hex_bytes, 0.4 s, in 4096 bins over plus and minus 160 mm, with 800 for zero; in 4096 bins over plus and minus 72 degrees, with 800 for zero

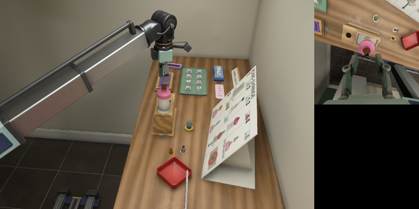R 15 637 992, 0 100 0, 23 0 -97, 44. Camera 895, -1 62 79, 100 2 0

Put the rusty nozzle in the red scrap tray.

8008069588008008008A4
